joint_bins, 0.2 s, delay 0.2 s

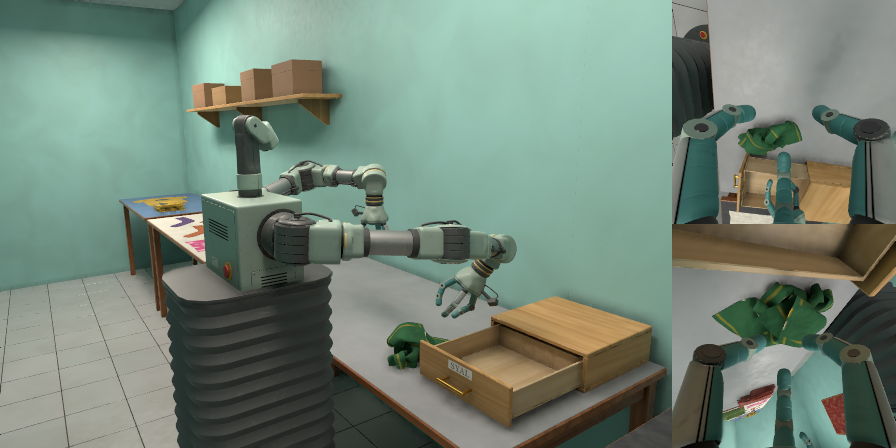R joints 87 28 -104 51 -85 110 4, 548 -187 146, -40 43 -81, -81 24 53, 47, tips 0 -32 147, 28 16 147, -27 16 147. L joints 104 27 -95 98 -113 109 77, 501 107 279, 1 0 -100, 74 67 0, 73, tips 0 45 147, 39 -22 147, -39 -22 147. Torso joints 410. Base. Camera -449 -1204 691, 51 84 -20, 85 -52 -3

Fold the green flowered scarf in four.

131 123 127 133 121 117 166 85 128 128 128 128 128 128 128 128 128 128 128 128 128 128 128 128 132 128 128 128 128 128 128 128 128 128 128 128 128 128
